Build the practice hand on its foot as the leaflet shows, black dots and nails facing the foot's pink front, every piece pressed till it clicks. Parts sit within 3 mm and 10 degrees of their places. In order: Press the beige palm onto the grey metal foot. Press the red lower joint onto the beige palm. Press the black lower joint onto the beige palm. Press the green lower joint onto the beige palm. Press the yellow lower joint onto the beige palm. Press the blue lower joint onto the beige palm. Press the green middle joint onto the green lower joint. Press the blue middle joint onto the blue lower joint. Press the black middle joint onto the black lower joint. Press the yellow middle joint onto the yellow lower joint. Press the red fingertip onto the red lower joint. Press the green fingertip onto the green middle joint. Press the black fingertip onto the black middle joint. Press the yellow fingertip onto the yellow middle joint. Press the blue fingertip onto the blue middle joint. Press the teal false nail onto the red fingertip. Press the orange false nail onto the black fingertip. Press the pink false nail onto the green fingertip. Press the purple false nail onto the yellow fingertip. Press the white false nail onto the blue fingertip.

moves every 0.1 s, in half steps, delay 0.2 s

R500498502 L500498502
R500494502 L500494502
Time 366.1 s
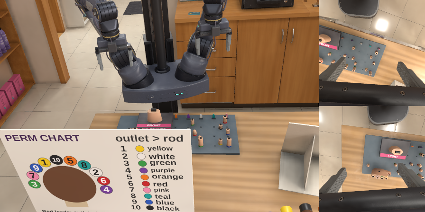C535 R441655548500600500599500512110e407603619 L539651556500600500599500511110e558602631

R500484502e500484500 L500484502e500484500
R500470502e500468500 L500470502e500468500
R500456502e500458500 L500456502e500458500
R500446502e500458498 L500446502e500458498
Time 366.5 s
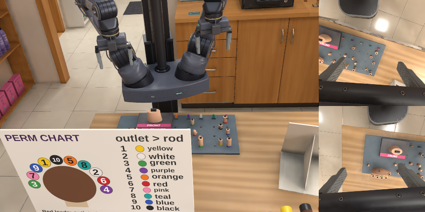C535 R441652548500600500599500512110e407600619 L539647556500600500599500511110e558599631

R500448502e500458498 L498448502e500458498
R500454502e500458500 L500454502e500458500
R498460502e500458500 L500460504e500458500
R500458502e500458500 L500458504e500458500
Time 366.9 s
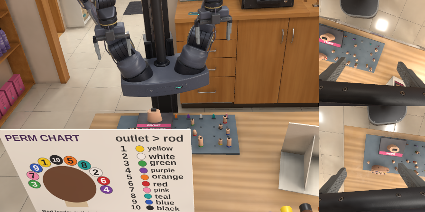C535 R441641548500600500599500511110e407590619 L539636556500600500599500511110e558590631

R500456502e500458500 L500456502e500458500
R500458504e500458500 L500458502e500458500
R500458502e500458500 L500458502e500458500
R500460502e500458500 L500460502e500458500
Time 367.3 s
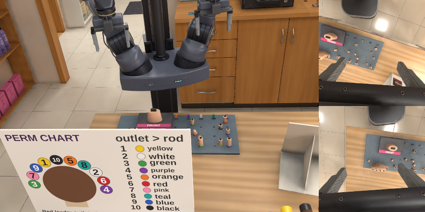C535 R441632548500600500599500511110e407581619 L539627556500600500599500511110e558580631

R500468502e500458500 L500468502e500458502
Re500474500 Le500474502
hold
R500498502 L500498502
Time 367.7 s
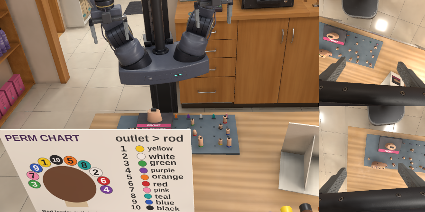C535 R441626548500600500599500512110e407573619 L539621556500600500599500512110e558572631

hold
hold
hold
B502500493
B507499478
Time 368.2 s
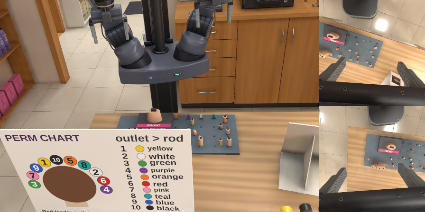C535 R441626548500600500599500512110e407573619 L539621556500600500599500511110e558572631

B511498464
B511498461
B508499472
hold
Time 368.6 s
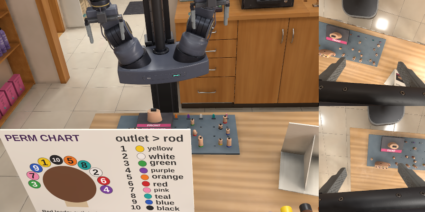C535 R433626548500600500600500504110e404573622 L532621549500600500600500504110e556572621

L502496508
hold
hold
hold
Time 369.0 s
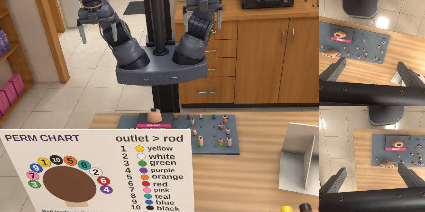C535 R430626549500600500600500501110e404573623 L528621546500600500600500501110e555572619

R503506495500510500460
R510518488500526500460 L501498504
R518546470500546500460
R526572456500562500460
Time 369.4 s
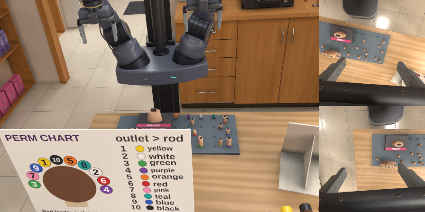C535 R430627548500600500600500495110e404573621 L528621546500600500600500501110e555572619

R534594444500574500460
R537602441498576500466
R535604442498574500500
R535608442498576500500
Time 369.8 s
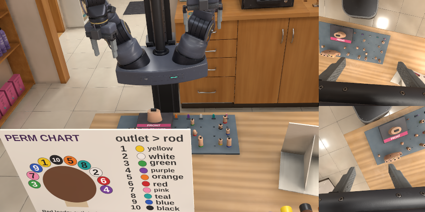C535 R436644537500600501587501450070e407576607 L528621546500600500600500501110e555572619

R537610439498574498500
R535606442498570498500
R535608442498570498500
R535608442498570500500
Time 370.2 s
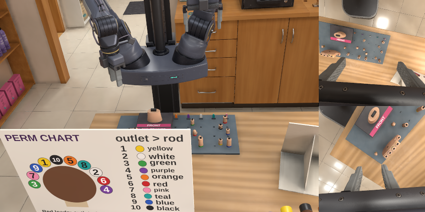C535 R444667524500600501548501412040e415582589 L528621546500600500600500501110e555572619

R532608445498566500500
R527594454498554498500
R516572470498532498500
R507546486
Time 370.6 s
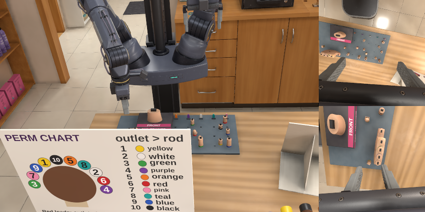C535 R451691512500600501500501400040e426593572 L528621546500600500600500501110e555572619

R503520495498502500500
R500504500
hold
hold
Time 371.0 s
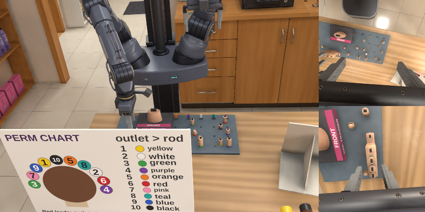C535 R453699509500600500490500400040e428596569 L528621546500600500600500501110e555572619

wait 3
R499498504
hold
hold
R500498502
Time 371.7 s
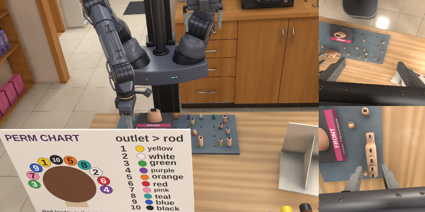C535 R452699509500600500490500400040e428596569 L528621546500600500600500501110e555572619

hold
R500510502
R500530500
R500546500e497528476
R500552500e497530476
R500546502e502526479
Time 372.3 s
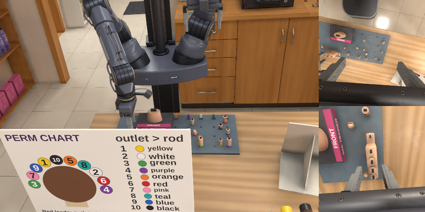C535 R453704509500600500490500400040e428599566 L528621546500600500600500501110e555572619

R499536504e505520485
R498522502e504514489
R498510502e503508493
Re502504498
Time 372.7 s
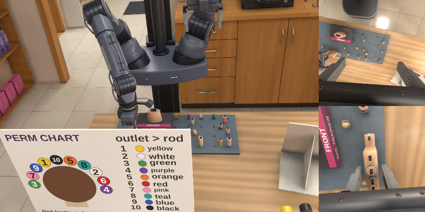C535 R453713509500600500490500400040e429603563 L528621546500600500600500501110e555572619

R500498502
hold
R500498502500500498460 L498498502500500500460
L498498502500500500460
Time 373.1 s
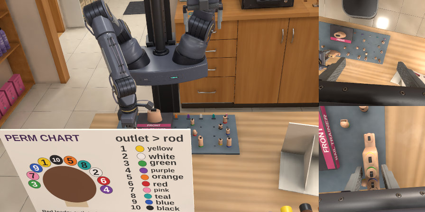C535 R453714509500600500490500400040e429603563 L528621546500600500600500501110e555573619

R498498502500500500500 L498498502500500500460
hold
L500500502500500500460
L500500502500500500460
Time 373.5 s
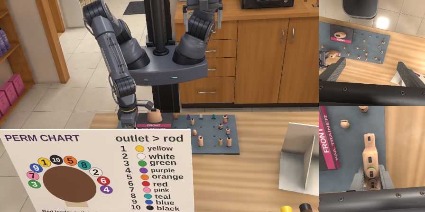C535 R452714509500600500490500400026e428603563 L528621546500600500600500501097e555573619

L500500502500500500460
L498498502500500500460
hold
hold
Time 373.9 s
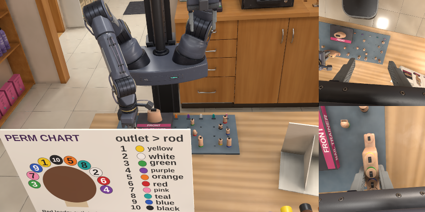C535 R452714509500600500490500400026e429603563 L528621546500600500600500501065e555573619

hold
hold
R500488502 L502508502498506500500
R500468500 L508524500498516500500
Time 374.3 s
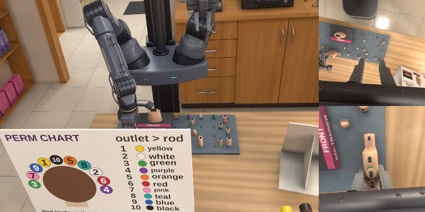C535 R452714509500600500490500400026e429603563 L528621546500600500600500501030e555573619

R503452505500482500500 L518554498500528500500
R509450513500448500500 L525590495500540500500
R514456520500418500500 L531616492500548500500
R517464525500402500500 L533626491500550500500
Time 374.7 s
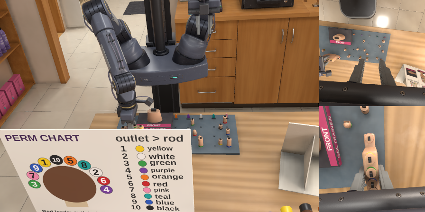C535 R453707510500600500501500400026e427599567 L531630545500600500599500485030e557573619

R518470527500398500500 L533628491500550500500
R520472531500392500500 L533632491500550500500
R522472530500392500500e471496508 L531630492498548500500
R522472530500394500500 L531630492498546500500
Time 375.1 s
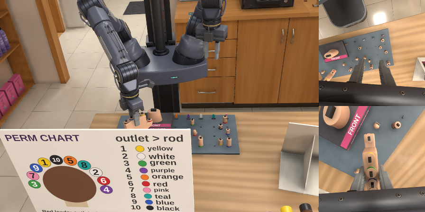C535 R457700515500600500567500426026e422596570 L538657543500600501587501450030e557574613

R520474531500396500500 L531628492498544498500
R523474532500394500500 L533632491500544498500
R523476532500394500500 L531628490500542500500
R522474530500394500500 L529624490498542500500
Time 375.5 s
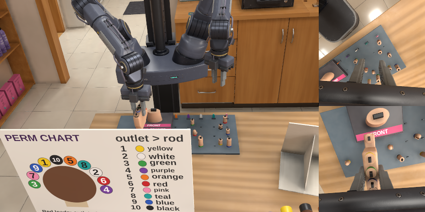C535 R462694521500600500600500497026e417595572 L545686540500600500564500424030e558580598

R523474532500392500500e480506500 L521608494498532500500
R523476534500392500500 L512574498
R521482532500396500500 L506538499
R520482531500396500500 L502514500498500498500
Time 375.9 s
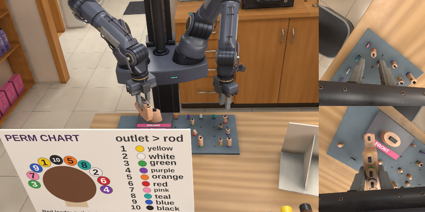C535 R467689527500600500572500569026e413595573 L550711538500600501543501410030e561590583

R517494525500420500500
R512510518500456500500 L498498502500500500500
R506516511500482500500
hold
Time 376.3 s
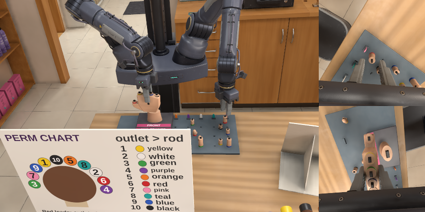C535 R471687533500600500514500599026e411596572 L550715538500600500543500410030e561592582

R500500502
hold
hold
R498498502
hold
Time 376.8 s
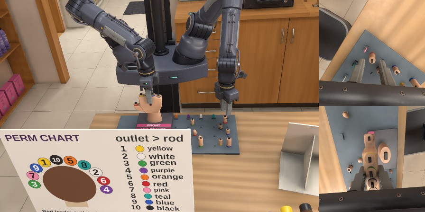C535 R472689534500600500510500599026e412597571 L550715538500600500543500410030e561592582

L498498502
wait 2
R501500526 L498500500500482500500
R502500549 L496506499500468500500
R503500553 L496516499498476500500
R503502544e495494507 L498524500
R501504526 L500532502
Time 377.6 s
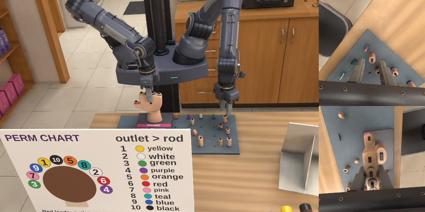C535 R472689540500600500510500599026e411594574 L550716538500600500555500416030e560592580

R500508512 L500536502
R501508506 L500530502
R501508504 L500520502
R498508502 L498512502
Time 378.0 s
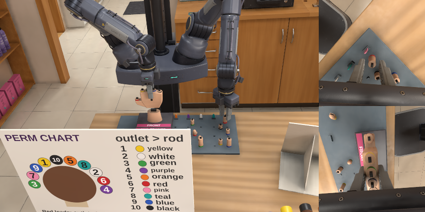C535 R473691544500600500510500599026e411594574 L550723538500600500556500417030e559596576

R498508502
R498510502
R498514502
R498518502
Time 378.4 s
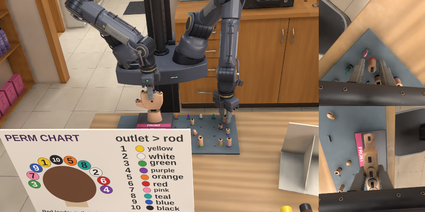C535 R473693545500600500510500599026e411595573 L550725538500600500556500417030e559597574

R500520502
R500520502
R500520502
R498522502
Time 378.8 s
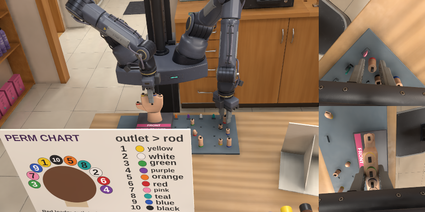C535 R473696545500600500510500599026e412596572 L550725538500600500556500417030e559597574

R498520502
R498508502 L500498500
R498494502
R498492502
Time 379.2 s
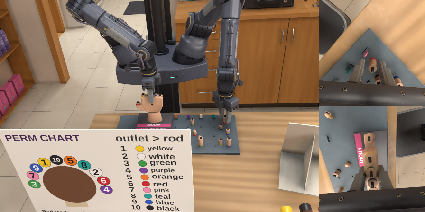C535 R473696545500600500510500599026e412596572 L550725538500600500556500417030e559598574

hold
hold
hold
R500492502502500500512 L500498502500500500470
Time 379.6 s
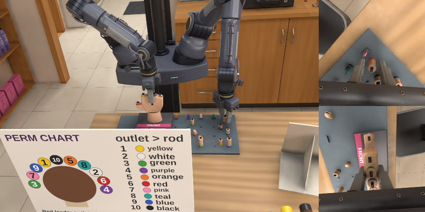C535 R473696545500600500510500599026e412596572 L550725538500600500556500417030e559597575

hold
hold
L498500502
hold
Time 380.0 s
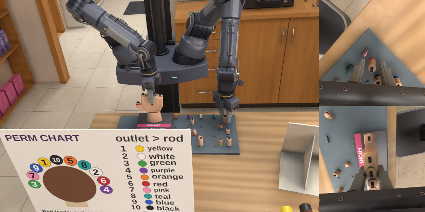C535 R473696545500600500510500599028e412596572 L550725538500600500556500417030e559597575

R498500502500500500500
hold
hold
R499496504 L498496500
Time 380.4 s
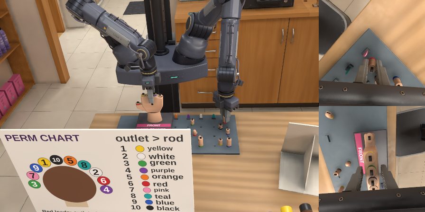C535 R473695544500600500510500599038e412596572 L550725538500600500556500417015e559597574

R499480504 L498484500
R494456501 L496466501
R479428496500504500500 L475442505500506498500
R455418491500510500500 L448424506502514498500
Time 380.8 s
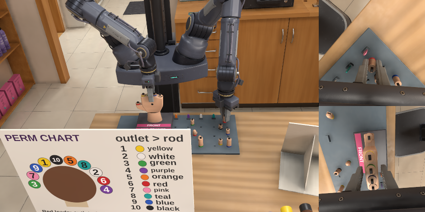C535 R472691544500600500510500599038e411594575 L550722538500600500556500417015e559595577

R416450480500516500500 L418416508502520500500
R382492471500522500500e439494543 L398416511500524500500
R368522466500524500500 L388418511500526500500
R368532466500524500500 L386420511500526500500
